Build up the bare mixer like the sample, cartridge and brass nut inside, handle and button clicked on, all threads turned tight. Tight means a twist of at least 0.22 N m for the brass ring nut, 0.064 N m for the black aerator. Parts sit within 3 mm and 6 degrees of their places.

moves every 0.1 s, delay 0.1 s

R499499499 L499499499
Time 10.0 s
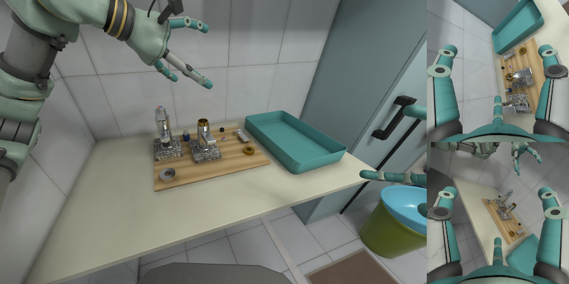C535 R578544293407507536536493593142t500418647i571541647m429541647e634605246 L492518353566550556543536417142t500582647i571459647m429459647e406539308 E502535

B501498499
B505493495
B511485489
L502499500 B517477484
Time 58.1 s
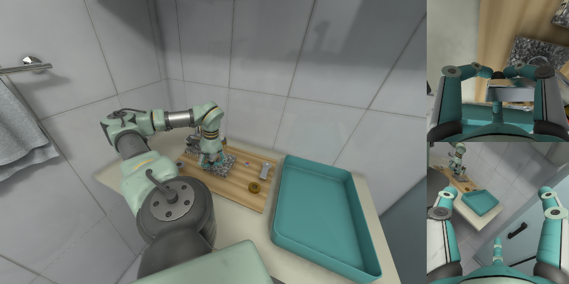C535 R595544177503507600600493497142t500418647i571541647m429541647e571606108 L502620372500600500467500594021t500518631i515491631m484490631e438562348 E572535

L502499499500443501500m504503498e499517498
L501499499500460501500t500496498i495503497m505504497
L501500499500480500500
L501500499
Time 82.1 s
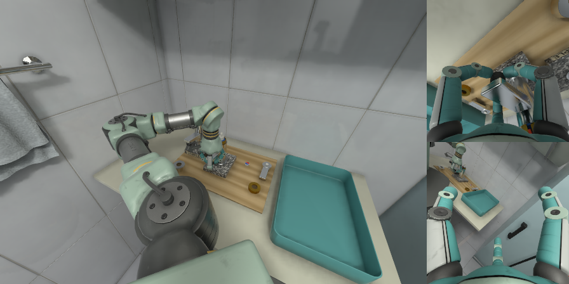C535 R595544177503507600600493497142t500418647i571541647m429541647e571606108 L502620372500600500418500557021t500519632i516491632m484490632e438566348 E572535

L501500499500502500500t500499500i499500500m501501500
L501500499500506500500t500501500i501500500m500499500e498501498
L501500499500524500500t500502500i502499500m499499500
L502500499500543501500m499499500e497492499
L502499499500557501500
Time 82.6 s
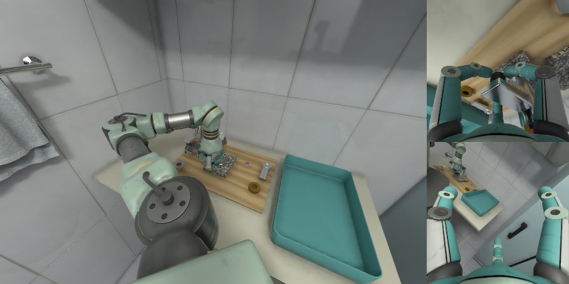C535 R595544177503507600600493497142t500418647i571541647m429541647e571606108 L502620372501600500423500564024t500520632i517490632m483489632e438565348 E572535

L502499499500558500500e498489499
L501499499500541500500
hold
Lt500501500m499500500
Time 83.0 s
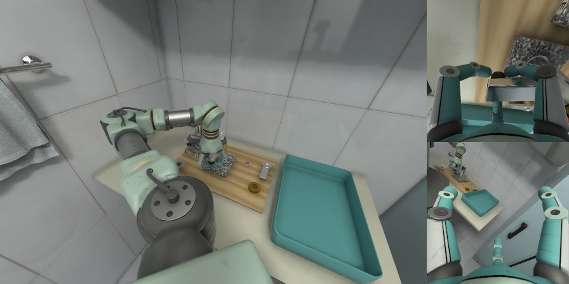C535 R595543177503507600600493497142t500418647i571541647m429541647e571605108 L502620372500600500482500598025t500521632i518490632m482489632e438560348 E572535

Li501500501
hold
hold
L502499499500498500500t500498500i497501499m503502499
L502499499500494500500t500497501i498501500m502502500
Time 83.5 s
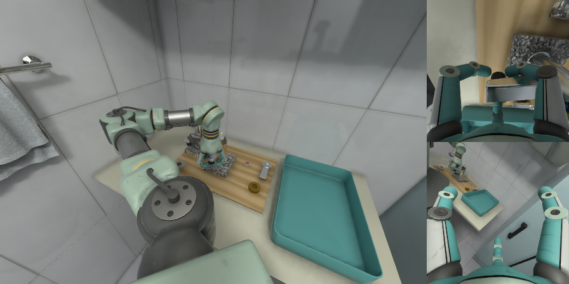C535 R595543177503507600600493497142t500418647i571541647m429541647e571605108 L502620372500600500483500599027t500522632i518490632m481489632e438560348 E572535

L502500499500476500500t500498500i497502499m503502499
L501500500500457500500t500496498i495503497m505503497e497512497
L501500499500443500500
L501499500500442500500i495503497m505503497
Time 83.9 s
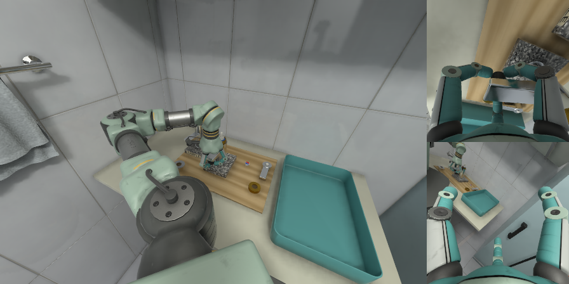C535 R595543177503507600600493497142t500418647i571541647m429541647e571605108 L502620372500600500451500587021t500519632i516491632m484490632e438562348 E572535

L501499499500459500500t500497498m505504497e500511498
Li495503497
hold
Li496502498
